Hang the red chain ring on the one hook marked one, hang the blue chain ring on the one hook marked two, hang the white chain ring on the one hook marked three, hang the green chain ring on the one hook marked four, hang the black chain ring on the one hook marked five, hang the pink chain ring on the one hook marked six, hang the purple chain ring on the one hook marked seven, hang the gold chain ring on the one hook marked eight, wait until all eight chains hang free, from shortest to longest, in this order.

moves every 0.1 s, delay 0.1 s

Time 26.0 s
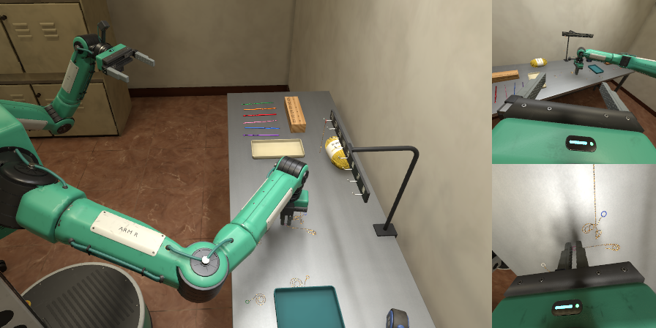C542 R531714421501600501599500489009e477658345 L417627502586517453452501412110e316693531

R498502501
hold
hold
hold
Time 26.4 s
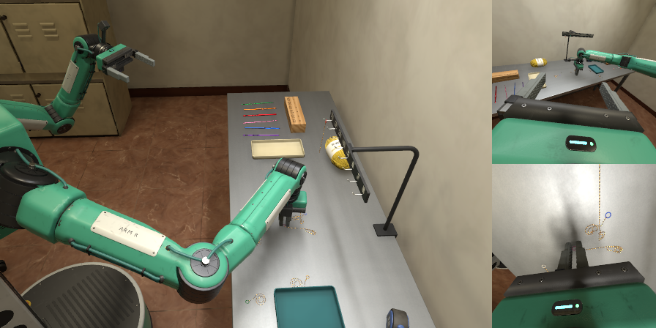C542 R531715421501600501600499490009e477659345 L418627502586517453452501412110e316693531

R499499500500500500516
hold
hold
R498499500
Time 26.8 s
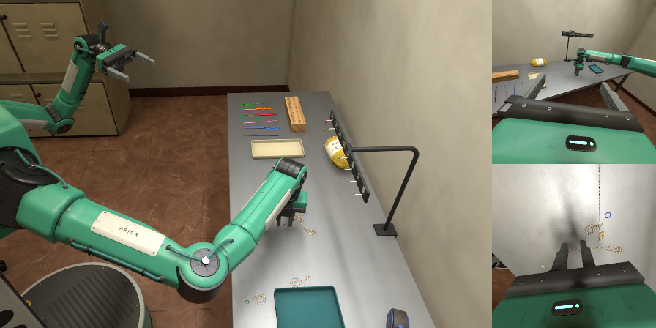C542 R531715421500600501600500490025e477659345 L418627502586517453452501412110e316693531

hold
hold
hold
hold
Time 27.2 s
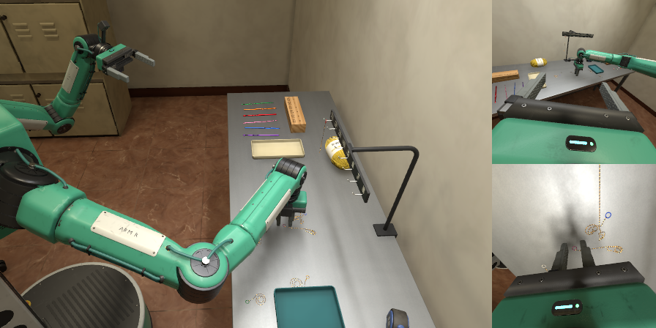C542 R531715421501600501600500490025e477659345 L417627502586517453452501412110e316693531

hold
hold
hold
hold
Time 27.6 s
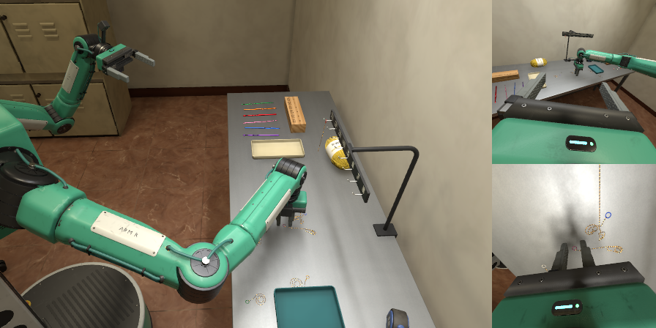C542 R531715421501600501600500490025e477659345 L417627502586517453452501412110e315693531

hold
hold
hold
hold
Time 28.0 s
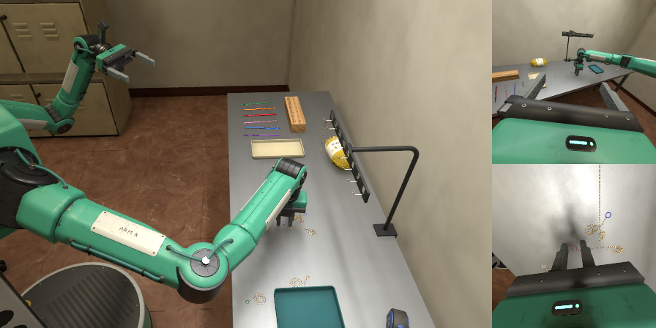C542 R531715421501600501600500490025e477659345 L417627502586517453452501412110e315693531

hold
hold
hold
hold
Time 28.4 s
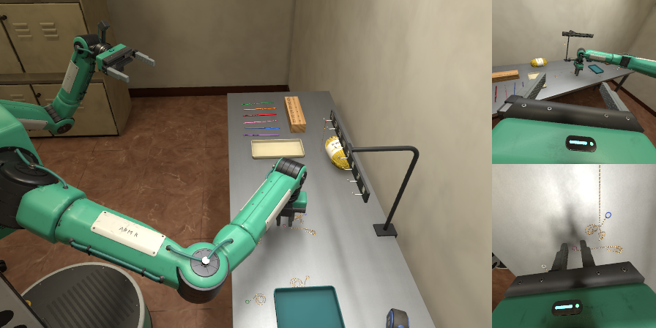C542 R531715421501600501600500490025e477659345 L417627502586517453452501412110e315693531

R499497500500501500500
R499494500501502500500
R500491500501505500500
R501490500501508500500
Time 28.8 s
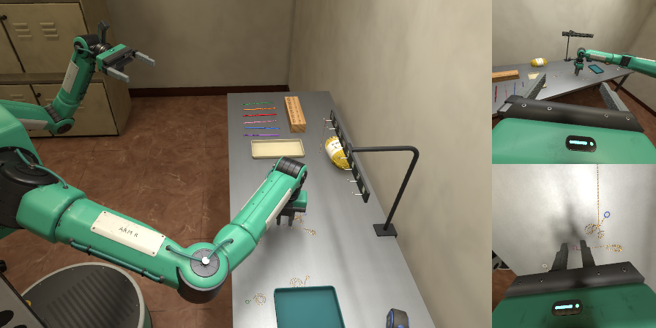C542 R531714421500600502599500488025e477659345 L418627502586517453452501412110e315693531

R503491502502512499500
R505493503502515499500
R507494504502517499500
R509495506503517499500
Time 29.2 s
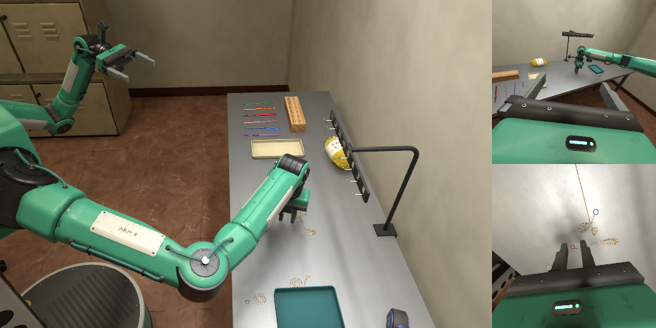C542 R533711422502600504595500469025e477658345 L417627502586517453452501412110e316693531

R510496506503517499500
R510497506502517499500
R509496506502518498500
R509496506501518498500
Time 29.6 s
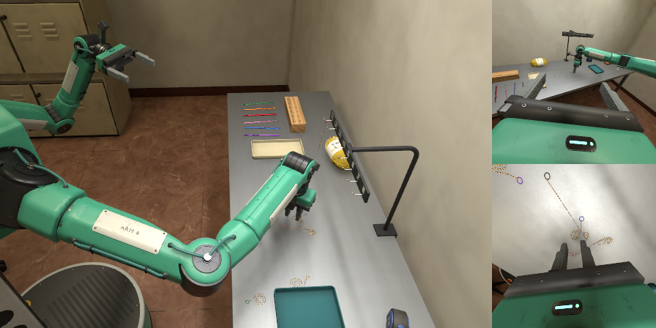C542 R538710425504600507583500444025e478659348 L418627502586517453452501412110e316693531

R510496506500517500500
R510496506500517500500
R509497506499517501500
R509496506498517501500
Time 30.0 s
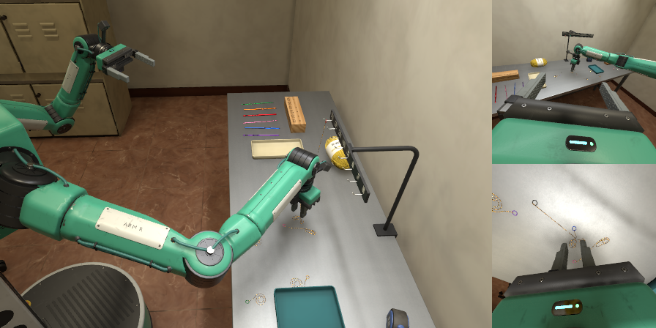C542 R543709428506600506565500424025e479660353 L418627502586517453452501412110e316693531

R509496506498517501500
R509497505499518502500
R508498505499517502500
R507499504499516502500
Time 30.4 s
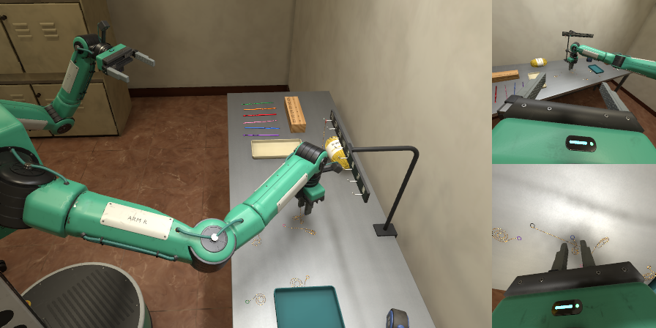C542 R547708430504600502542500409025e480660362 L417627502586517453452501412110e316693531

R505502503499515502500
R503504502499512501500
R502503500500507500500
R500503499500504500500
